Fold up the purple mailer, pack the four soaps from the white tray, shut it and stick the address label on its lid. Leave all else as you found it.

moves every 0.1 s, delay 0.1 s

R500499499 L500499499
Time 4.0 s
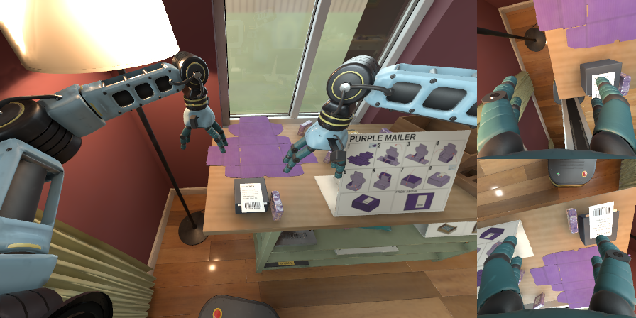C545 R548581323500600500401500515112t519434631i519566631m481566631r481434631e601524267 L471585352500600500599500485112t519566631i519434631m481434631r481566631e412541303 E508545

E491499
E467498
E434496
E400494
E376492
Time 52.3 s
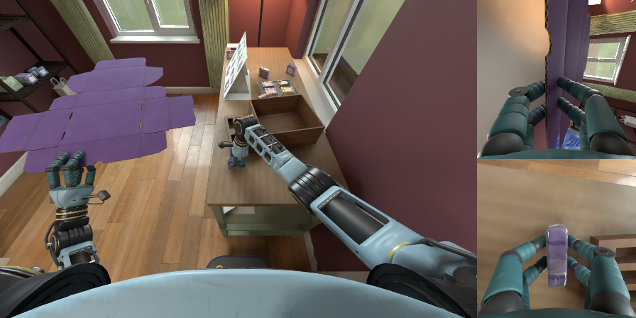C555 R497653354483599498487500599021t519482630i519519631m481519630r481482631e545592289 L384591315493450586491587549000t519507630i519494630m481494630r481507630e440616211 E500554

Ri500481492
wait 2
R501488498
R503477498
R513471497500502500500
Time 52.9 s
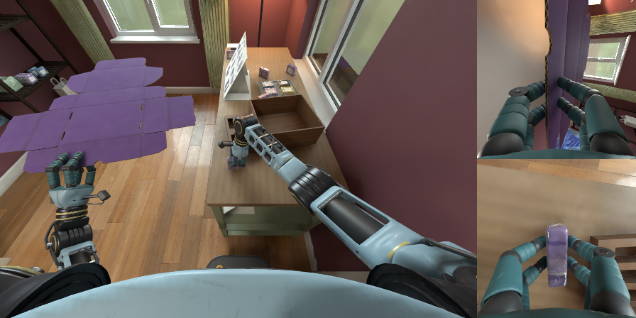C555 R497652354483599498487500599021t519482630i519519631m481519630r481482631e545592289 L384591315493450586491587549000t519507630i519494630m481494630r481507630e440616211 E500554

R526472495500504500500
R544480493500506500500
R554488492500507500500
R545495493 Le485495488
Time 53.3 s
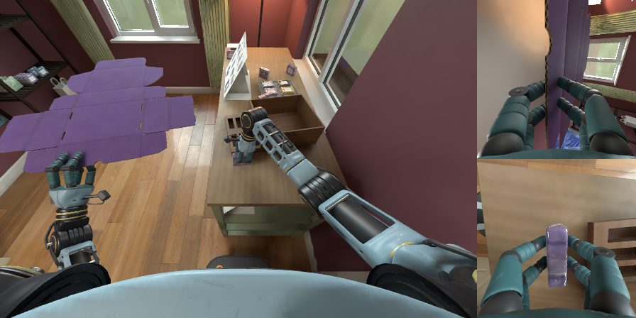C555 R505644353483599499492499600021t519482630i519519631m481519630r481482631e552596288 L384591315493450586491587549000t519507630i519494630m481494630r481507630e440616211 E500554

R527498495 Le470488478
R511499497 Le458482471
R503499498500501500500 Le455478472
Le454476476
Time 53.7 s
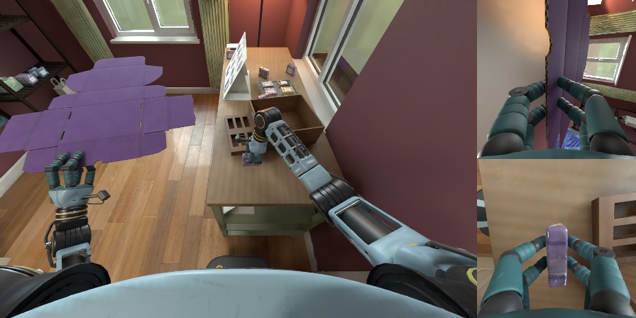C555 R514643351483598499495500600021t519482630i519519631m481519630r481482631e560599285 L384591315493450586490586549000t519507630i519494630m481494630r481507630e432613205 E500554

Le453474480
Le452471484
Le451469489
L501499499m500537466e450465493
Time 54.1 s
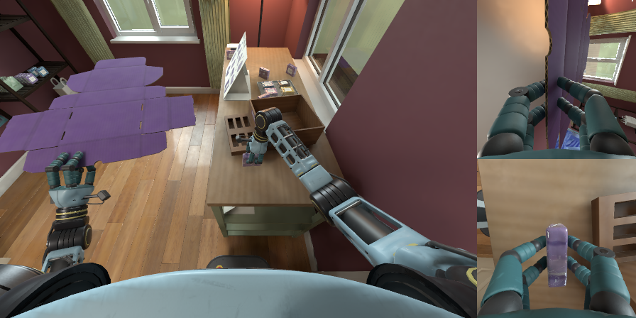C555 R514643351483598500496500600021t519482630i519519631m481519630r481482631e560600285 L385591315493450586490587549000t519507630i519494630m481494630r481507630e417605198 E500554

R511499498500501500500 L505501497e460470496
R532499495500504500500 L516504495501501500500e481483496
R554499492500507500500 L530509491501502500500
R568499489500509500500 L547513486501503500500
